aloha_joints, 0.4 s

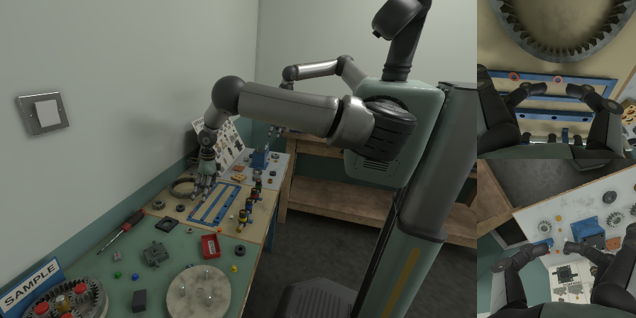R joints 130 59 -129 113 -80 16 53, 471 -362 175, 0 -1 -100, 8 100 -1, 22, tips 0 -21 129, 23 102 129, 0 19 130, -23 102 129. L joints 101 12 -127 73 -60 20 -107, 616 118 27, -1 1 -100, 17 -98 -1, 27, tips 0 23 129, 23 -102 129, 0 -22 130, -23 -103 129. Torso joints 718. Base. Camera 120 790 553, 43 -80 -42, -88 -48 3
[1.764, 0.208, -2.221, 1.281, -1.041, 0.347, -1.862, 0.22, 0.000, 0.023, 0.129, 0.023, -0.102, 0.129, 0.000, -0.022, 0.130, -0.023, -0.103, 0.129, 2.273, 1.034, -2.254, 1.977, -1.389, 0.279, 0.926, 0.18, 0.000, -0.021, 0.129, 0.023, 0.102, 0.129, 0.000, 0.019, 0.130, -0.023, 0.102, 0.129, 0.718, 0.000, 0.000, 0.000]

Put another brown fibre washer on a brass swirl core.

[1.756, 0.204, -2.225, 1.274, -1.033, 0.340, -1.861, 0.21, 0.000, 0.023, 0.129, 0.023, -0.102, 0.130, 0.000, -0.021, 0.130, -0.023, -0.102, 0.130, 2.272, 1.033, -2.254, 1.975, -1.389, 0.280, 0.926, 0.18, 0.000, -0.021, 0.129, 0.023, 0.102, 0.129, 0.000, 0.019, 0.130, -0.023, 0.102, 0.129, 0.718, 0.000, 0.000, 0.000]
